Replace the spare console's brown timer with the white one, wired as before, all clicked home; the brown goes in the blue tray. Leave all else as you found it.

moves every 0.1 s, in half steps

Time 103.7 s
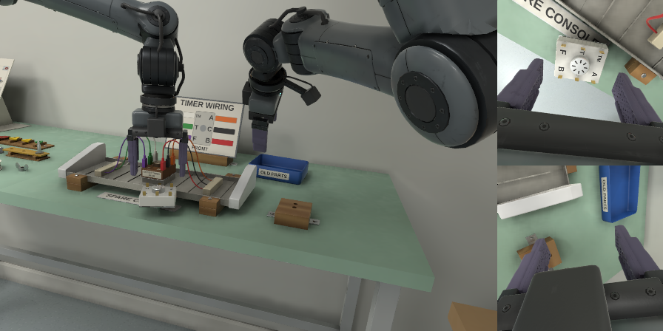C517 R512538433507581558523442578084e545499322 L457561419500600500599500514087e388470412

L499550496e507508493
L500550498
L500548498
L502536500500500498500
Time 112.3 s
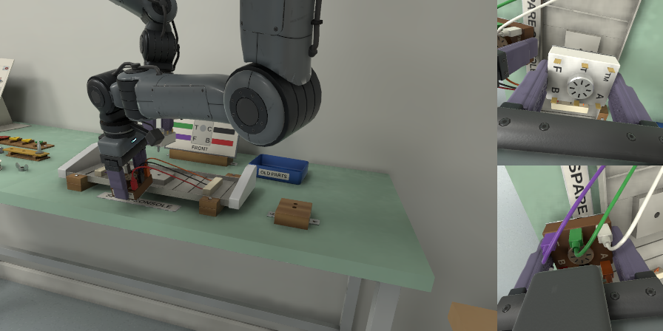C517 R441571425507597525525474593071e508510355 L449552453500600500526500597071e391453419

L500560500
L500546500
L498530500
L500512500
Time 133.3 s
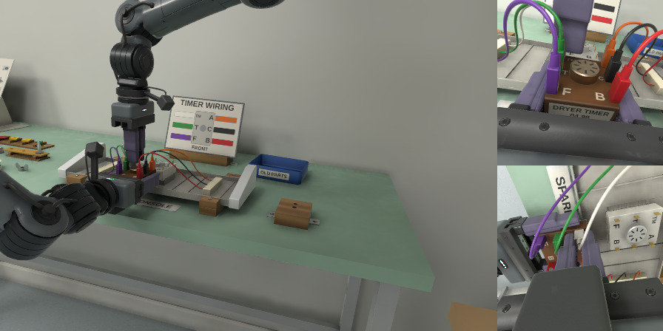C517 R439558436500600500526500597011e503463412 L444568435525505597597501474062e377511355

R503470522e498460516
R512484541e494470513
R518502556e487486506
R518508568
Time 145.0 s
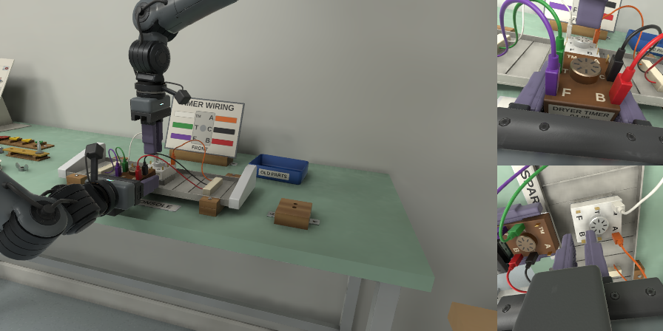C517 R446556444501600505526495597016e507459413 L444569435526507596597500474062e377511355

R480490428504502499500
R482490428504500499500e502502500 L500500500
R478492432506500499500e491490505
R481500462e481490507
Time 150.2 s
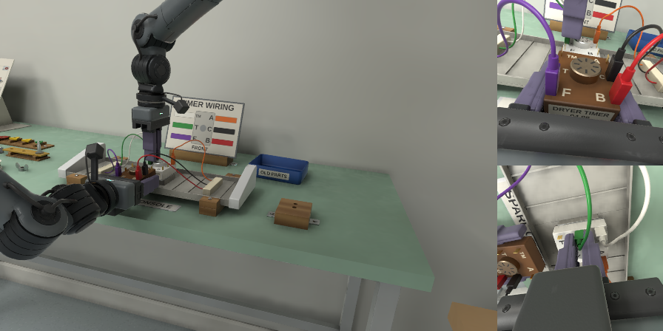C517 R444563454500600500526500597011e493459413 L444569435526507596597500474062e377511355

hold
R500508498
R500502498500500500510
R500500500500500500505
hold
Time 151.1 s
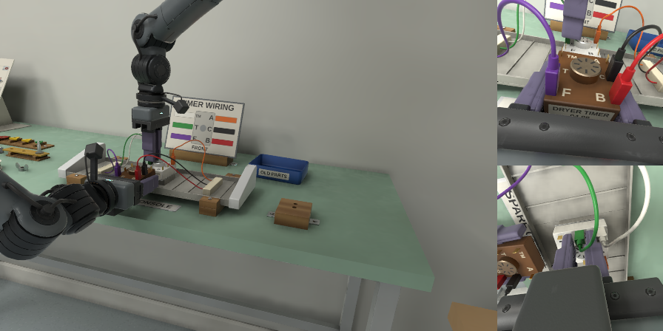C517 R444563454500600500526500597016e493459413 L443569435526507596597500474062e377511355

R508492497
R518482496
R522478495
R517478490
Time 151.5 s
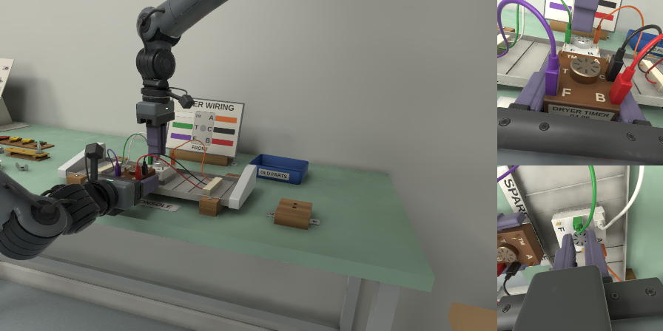C517 R448559453500600500526500597016e499457414 L444569435526507596597500474062e377511355

R501480464504500499500
R487484435506500499500
R479488420508500497500
R477488420508500497500e514502498
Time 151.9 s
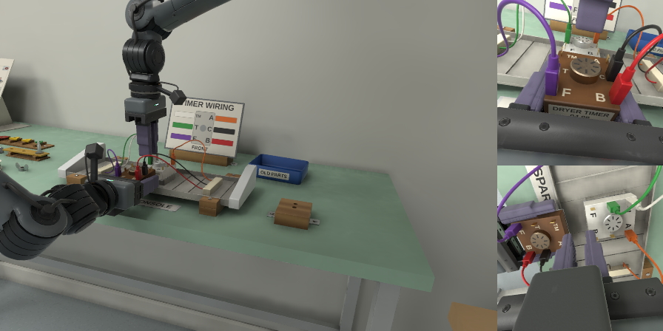C517 R444556439502600505526494596016e506457414 L444569435526507596597500474062e377511355

R477488422508500499500e506502499
R484488428506500499500
R497496452504500497500
R512506482
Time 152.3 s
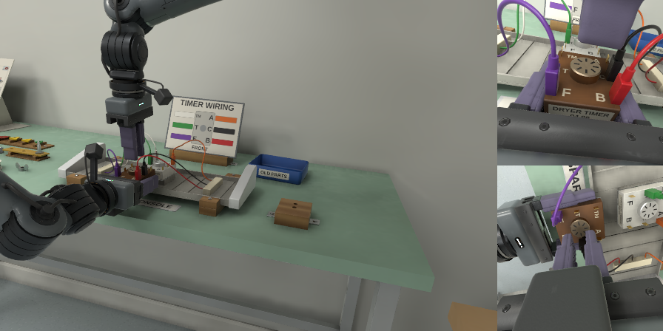C517 R442554426503599510526490596016e508458413 L443569434526507596597500474062e377511355

R520512497
R520516497498500500500
R512518498
R504518501
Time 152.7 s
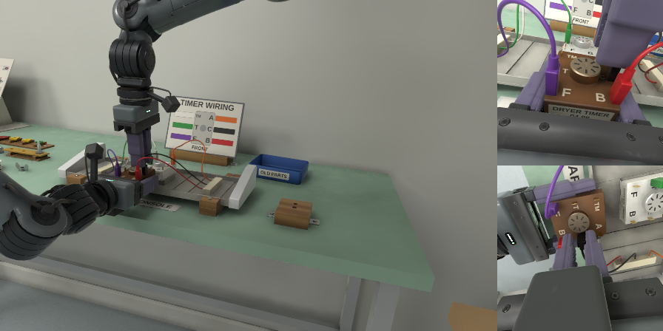C517 R446558426503600509526491596016e511459413 L443569435526507596597500474062e377511355

R500516502
R500512502
R500508500
hold
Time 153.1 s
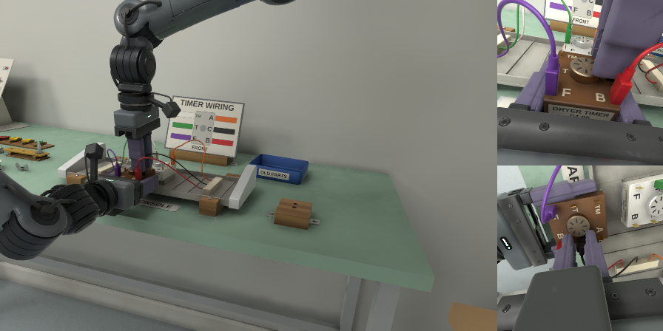C517 R446560426503600509526491596016e510461412 L443569435526507596597500474062e377511355

hold
hold
R500500500500500500484
hold
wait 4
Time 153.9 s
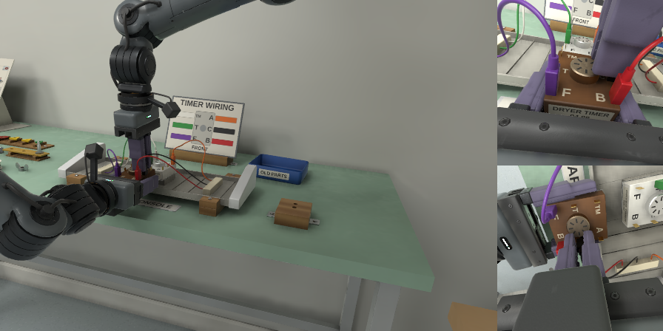C517 R446560426503600509526491596011e510461412 L443569435526507596597500474062e377511355

R500494500
R500484498
R498474498
R498464498
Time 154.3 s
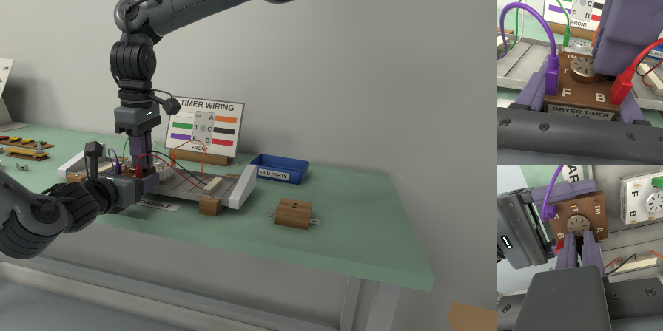C517 R446558426503600509526490596011e511460412 L444568434526506596597499474062e376511355

R499464510
R507478533496500501500
R516500554494500501500
R520508568494500503500
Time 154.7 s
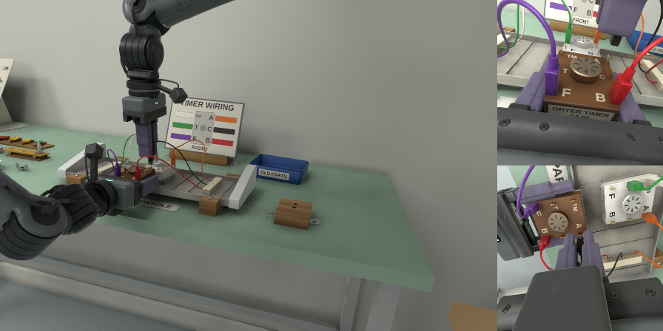C517 R448554434502600506526494596011e512457413 L443569435526507596597500474062e377511355

R518510572494500503500e493488505
R520512572492500503500e485488506
R517512564494500503500
R513514549496500501500
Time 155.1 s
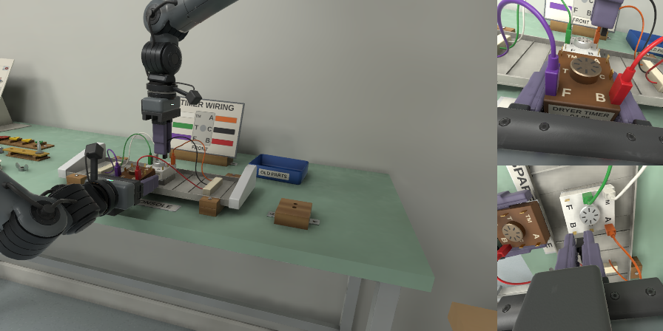C517 R452557449500600501526499597011e509455414 L443569435526507596597500474062e377511355

R508514531498500500500
R504518512
R502516502
hold
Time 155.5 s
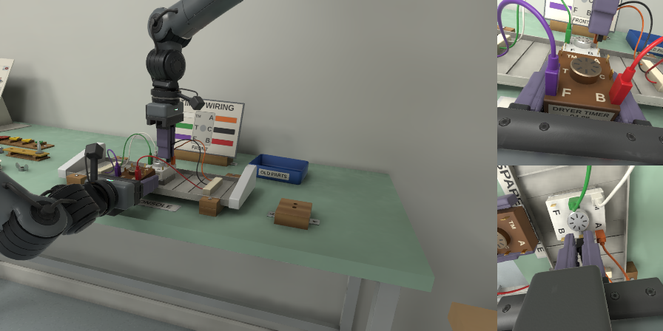C517 R453560452500600500526500597011e506457414 L443569435526507596597500474062e377511355

hold
hold
hold
R500502500
R500504502
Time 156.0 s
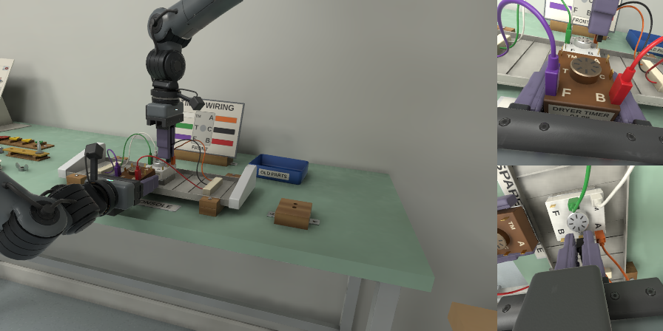C517 R453560452500600500526500597011e506457414 L443569435526507596597500474062e377511355

R500508500
R500510500
R500510500
R502512500
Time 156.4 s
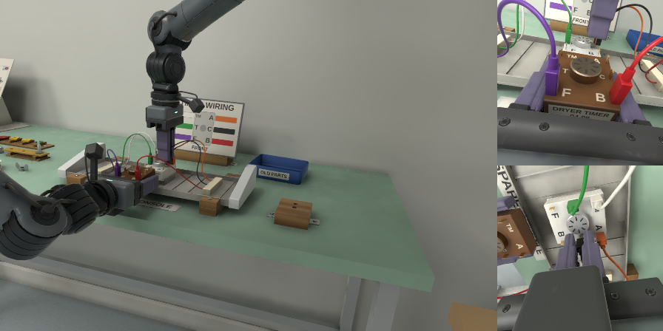C517 R453562452500600500526500597011e505458414 L443569435526507596597500474062e377511355

R502516500
R502518498
R502520498
R502524498
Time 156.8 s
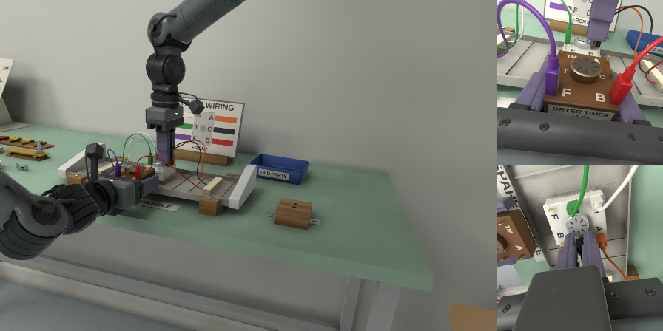C517 R453563452500600500526500597011e504458414 L444569435526507596597500474062e377511355

R501522496
hold
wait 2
R502508498
R500502500500500500510
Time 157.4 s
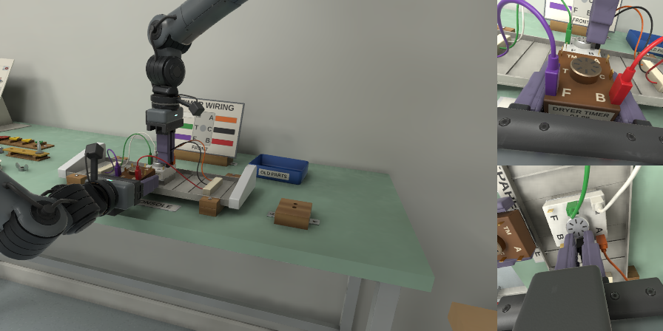C517 R453563452500600500526500597011e504459413 L443569435526507596597500474062e377511355

R500500500500500500505
hold
hold
R498498500
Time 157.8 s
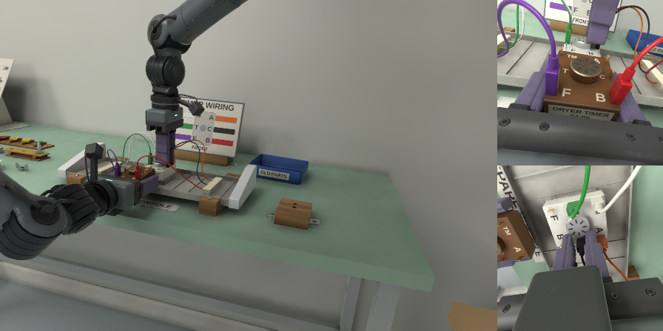C517 R453563452500600500526500597016e504459413 L443569435526507596597500474062e377511355

R492490501
R484482504
R481478507
R480478501500500500505
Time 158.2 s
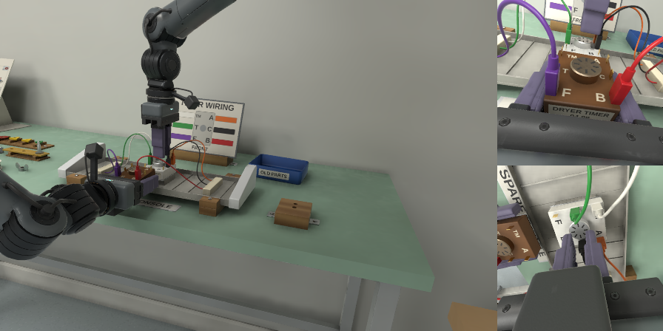C517 R449560453500600500526500597016e503457414 L443569435526507596597500474062e377511355

R480482472502500500500
R480488442506500499500
R482492426506500497500e522500499
R480492426506500497500
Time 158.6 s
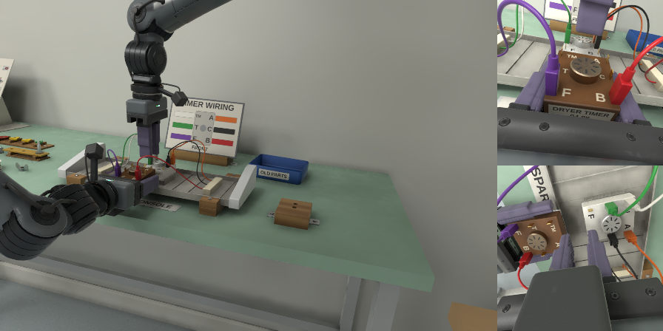C517 R445557440501600504526496597021e506457414 L444569434526507596597500474062e377511355

R478490428506500499500
R480492426506500499500
R480492426506500499500e494500501
R480492432504500497500e481488507
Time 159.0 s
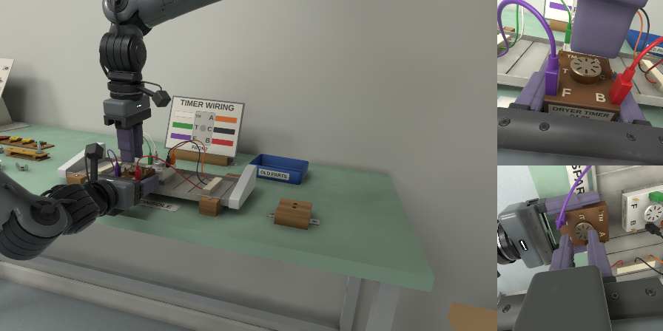C517 R440555424502600509526491596021e507458414 L444569435526507596597500474062e377511355

R481498462e475490506
R479506493
R481512507500500500500
R483516506
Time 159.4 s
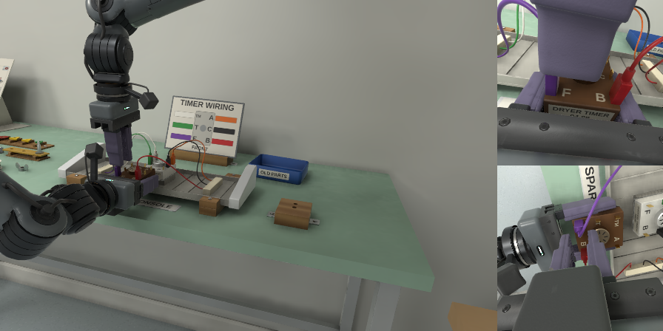C517 R436556422503600510526490596021e502457414 L443569435526507596597500474062e377512355

R491518505
R496518503
R500516502
R500512500
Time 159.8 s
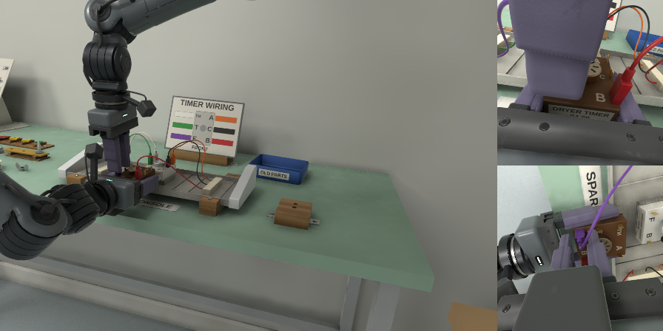C517 R435560422503600509526490596021e500459413 L443569435526507596597500474062e377512355

R500508502
hold
hold
hold
R500498500500502500479
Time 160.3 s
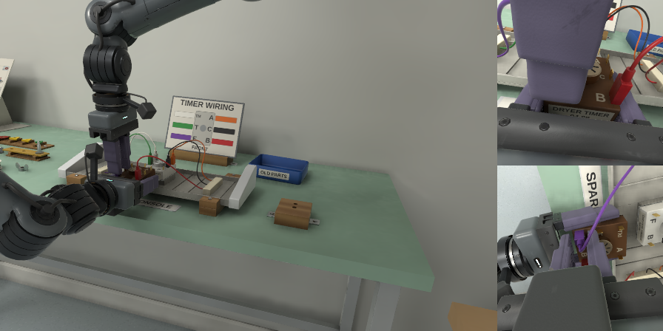C517 R435561422503600509526490596021e499460413 L443569435526507596597500474062e377512355

hold
R500500500
hold
hold
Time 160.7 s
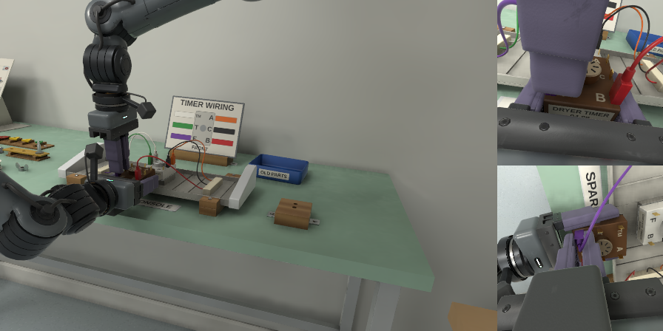C517 R435561422503600509526490596011e499460413 L443569435526507596597500474062e377512355

hold
R500494500
R500486498
R500474498
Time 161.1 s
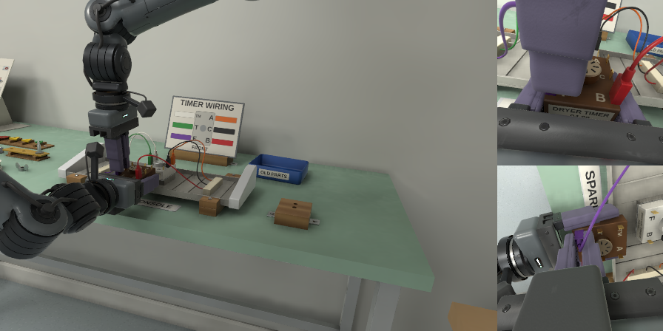C517 R435559422503599510526490596011e500460413 L444568435525507596597501475062e376511355

R498464498
R500466512
R509486533496498501500
R515500552494500503500
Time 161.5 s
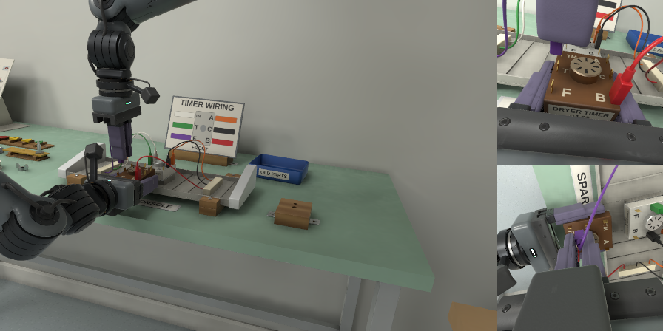C517 R436554427502600508526492596011e501456414 L443569435526507596597500474062e377512355

R519508566492500503500e506490503
R522510572492500503500e499488504
R520510574494500503500
R519510564494500501500
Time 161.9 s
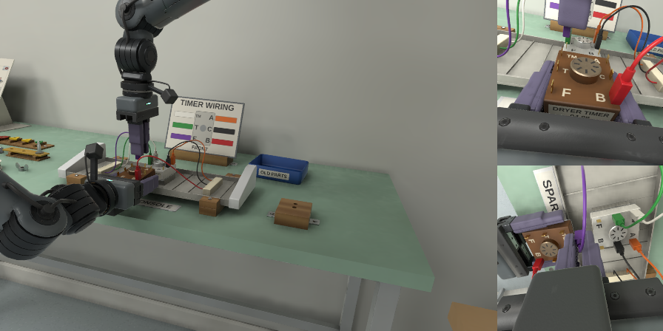C517 R441556443500600502526498597011e501454415 L443569435526507596597500474062e377511355

R515510548496500501500
R508514529498500500500
R504518512
R500514502
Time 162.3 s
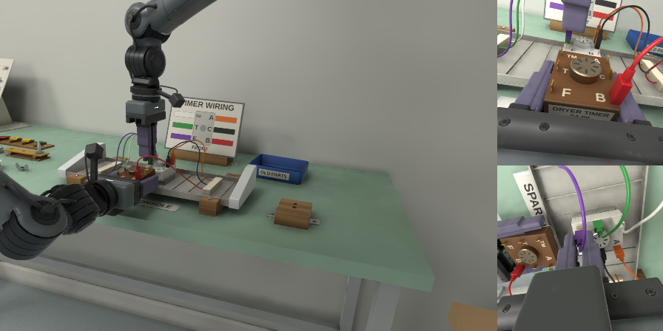C517 R443559448500600500526500597011e498455415 L443569435526507596597500474062e377511355

R498506500
hold
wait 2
R500502498
R500506498
